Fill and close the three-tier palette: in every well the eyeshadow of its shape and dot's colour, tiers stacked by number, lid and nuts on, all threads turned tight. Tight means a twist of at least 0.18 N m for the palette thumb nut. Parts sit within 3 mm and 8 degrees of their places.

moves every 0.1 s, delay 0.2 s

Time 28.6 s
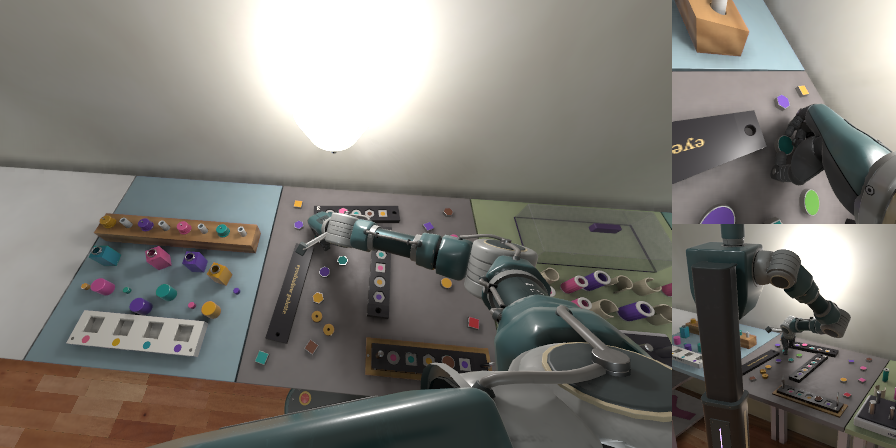C559 R487687349500600500449499586014t517527607i517568608m507543574r490540566l478539559e569612291

Rm500500497r500500497
Rt501505499i501494499m500500497r500500497l501501498
Rt501506499m500500497l501500498
R499499499m500500497r500500497l500500498
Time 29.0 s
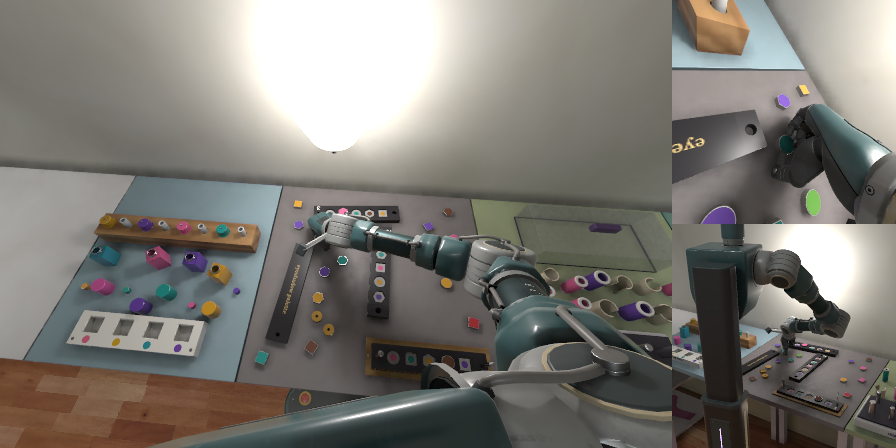C559 R487688349500600500449499586013t517527606i518567607m507543571r490540562l479539556e569612291

R499494499m500500497r500500497l500500498
R500487500
R504475504m500500497r500501498l500501498
R511468508e516482509
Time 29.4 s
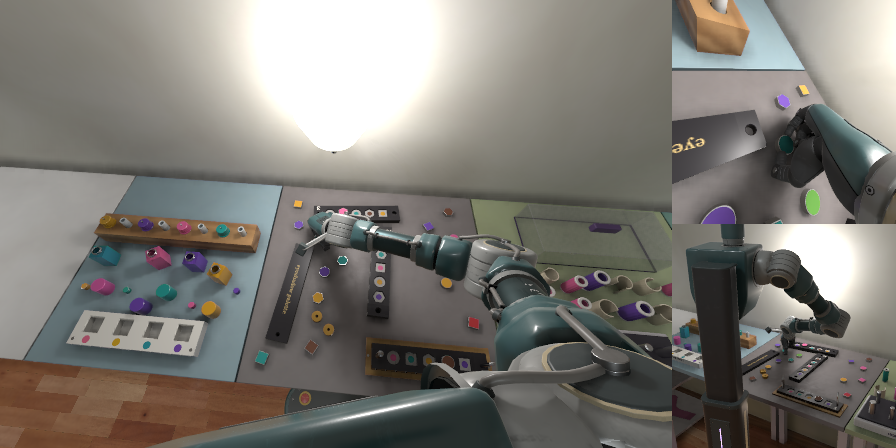C559 R487686349500600500449499586013t517527607i518567608m507544567r491540559l479540554e570611291

R523472517e520478509
R533482524m500501498r499501499l500501499e521478507
R540492529e519481505
R541497530e516483505
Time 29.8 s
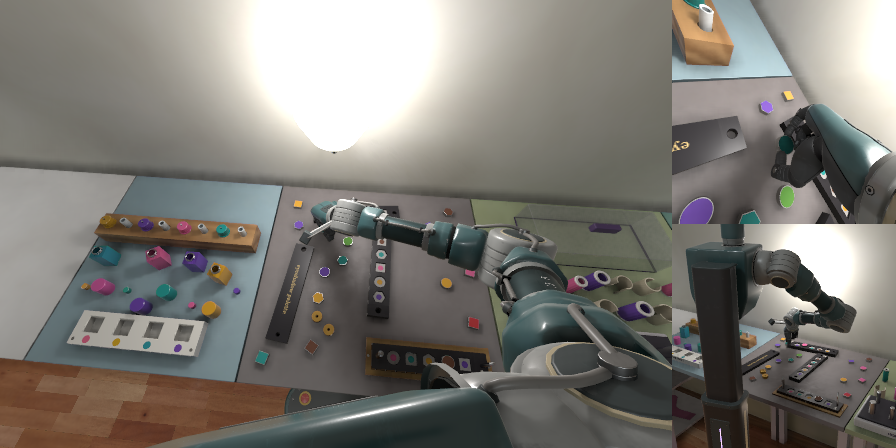C559 R494676354500600501449499586013t517527607i518567608m507544565r491541558l479541552e578604294

R540502530500501500500m500501499r500501499l500501499e512485504
R536505527e507488504
R526510518e502494503
R514513510
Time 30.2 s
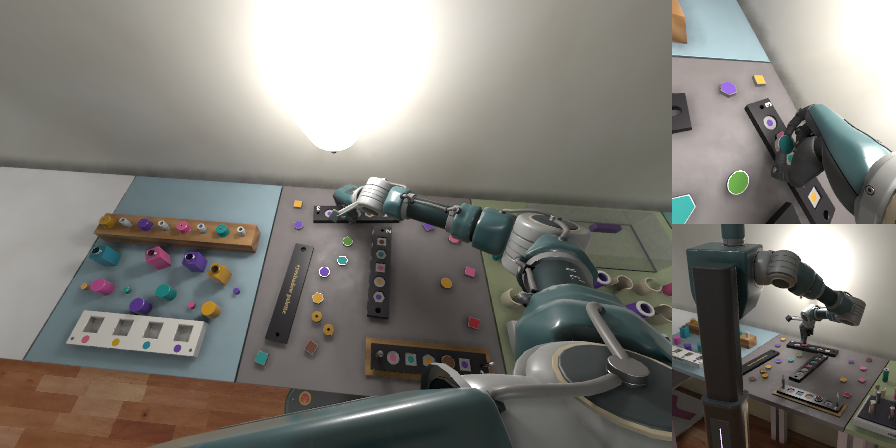C559 R508674365500600500449499586014t517527607i518567608m507545563r490541557l478542551e582599295

R504511503
R500506500
R499502498
hold
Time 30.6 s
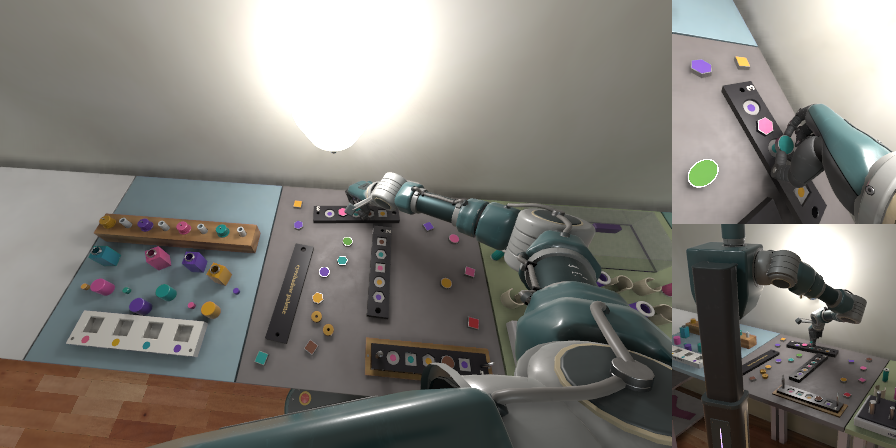C559 R516679371499600500450499586014t517527607i518567608m507545563r490542556l478542551e582598296

hold
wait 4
R499502498
R499504497
R499506497
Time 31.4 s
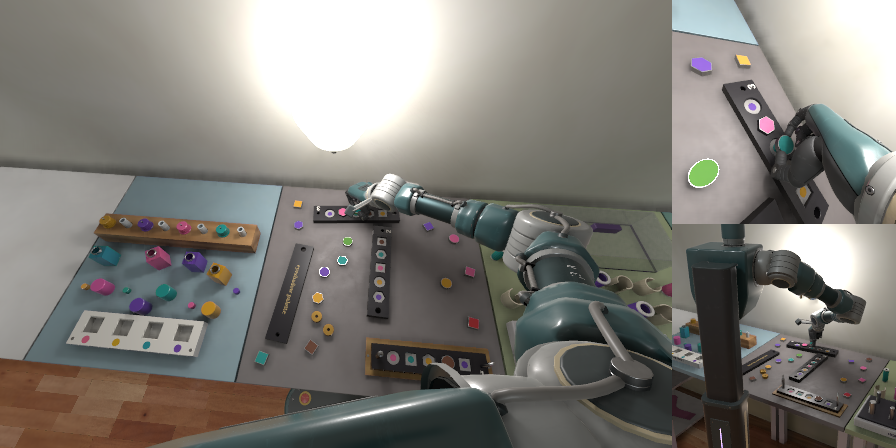C559 R516680371500600500450499586014t517527607i518567608m507545563r490542556l478542551e582598296

R499506499t500505498i500496498r500501500
R499505499t500502499i500499499
R498504499t500499500i500501500r500499500
Rt500498500i500501500r500499500
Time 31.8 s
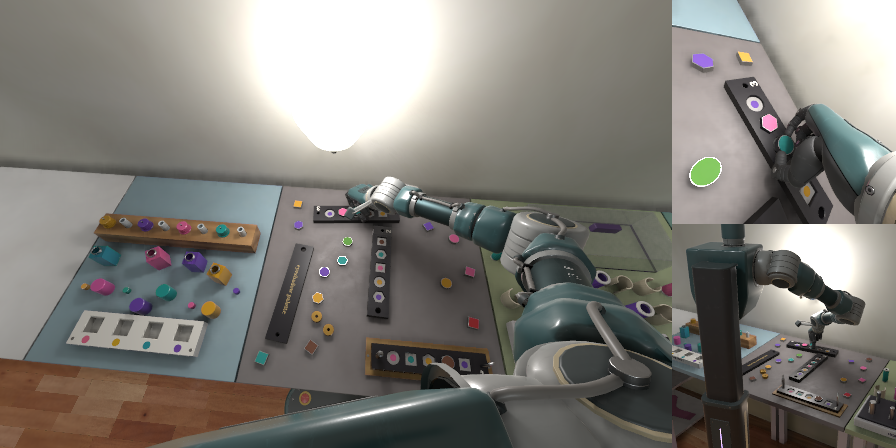C559 R516683371500600500450499586014t517527607i517567608m507545563r490542556l478542551e580599296

Rt500497500i500502500
Rt500497500i500502500
Rt500496500i500504500
Rt499497500m500499505r500500503l500498504
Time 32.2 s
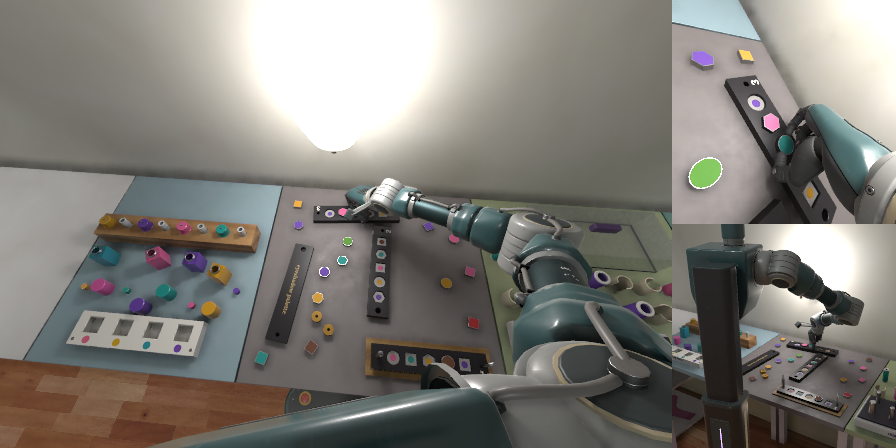C559 R516683371500600500450499586017t517525606i517569608m507545563r490542556l478542551e580600296

Ri499502500m500498507r500499503l500499503
Rm500499508r500499507l501498506
Rm500500506l500500503
Rm500500505l500500503
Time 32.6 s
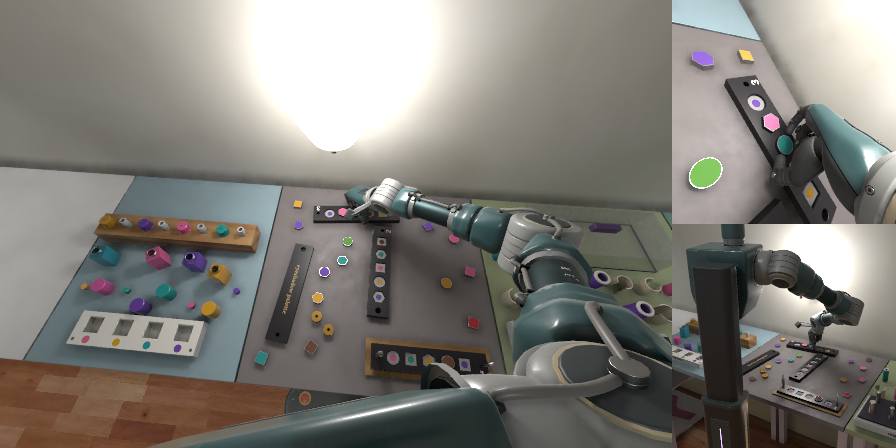C559 R516683371500600500450499586022t516521606i517572608m507544568r490541559l478541554e580600296

Rr500500502l500500502
Rr500500502
hold
R499498498r500500502l500500501
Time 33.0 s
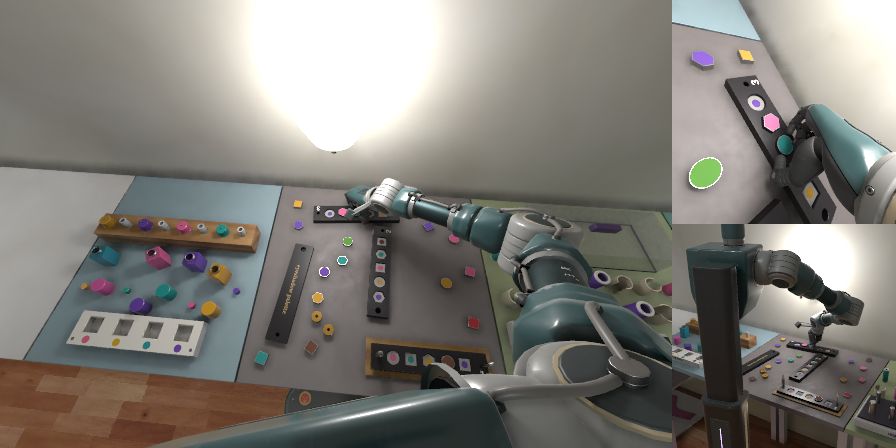C559 R516683371500600500450499586022t516521606i517572608m507544574r490540565l478540558e580600296

R499493498l500499501
R498487495
R492483484l501499501
R485484470
R479489458
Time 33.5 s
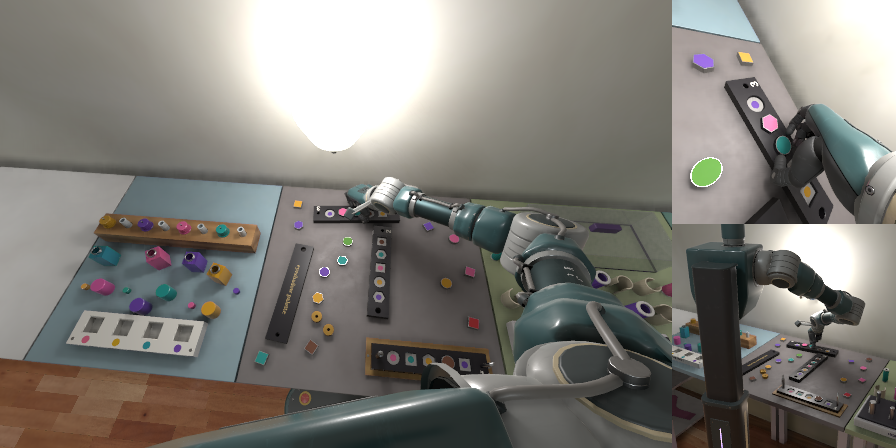C559 R515680370500600501450499586022t516521606i517572608m507544574r490540566l478539559e583599295

R476494453
R475498451e504511486
R475499451e502511487
R475500451500499500500
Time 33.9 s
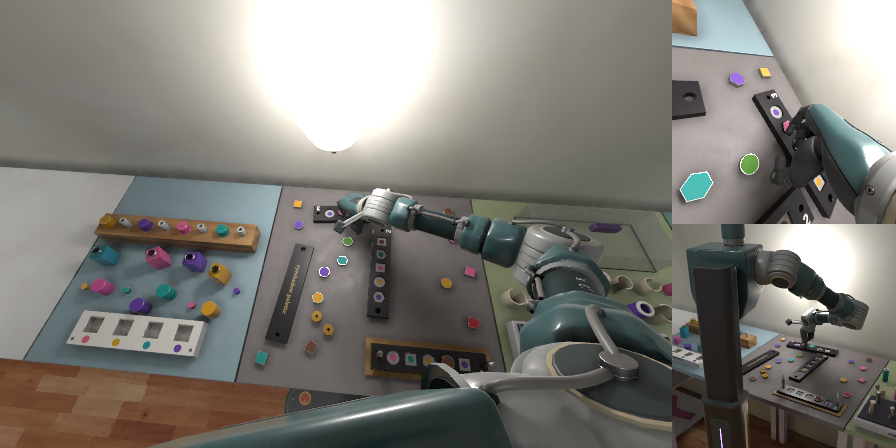C559 R507676353500600501450499586022t516521606i517572608m507544574r490540566l479539560e586603289

R475501451
R475502452
R477505455
R483510467
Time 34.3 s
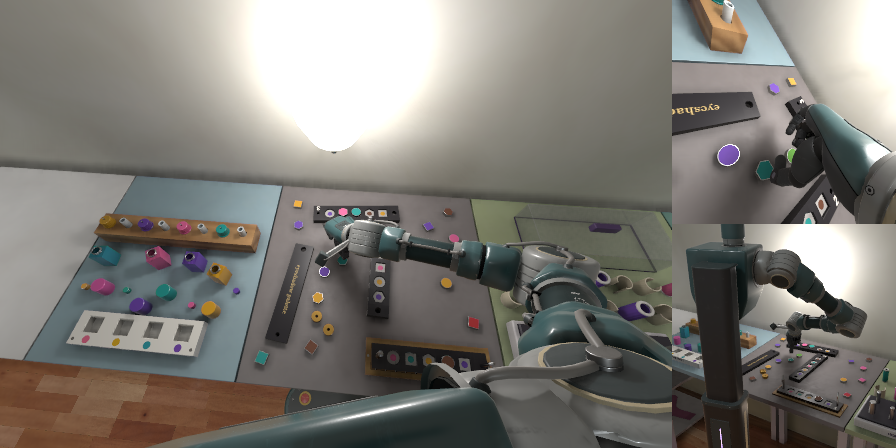C559 R499676336500600501449499586022t516521606i517572608m507544574r490540566l479539560e586607284

R490513480
R496512491
R498508496
hold
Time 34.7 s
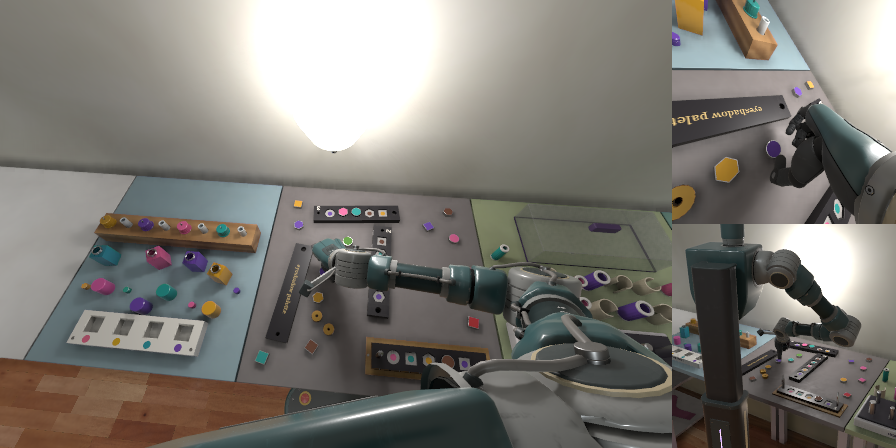C559 R492680323500600501449499586022t516521606i517572608m507544574r490540566l479539560e583614279

hold
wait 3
R500502500
R500505501
R500510501e499499502
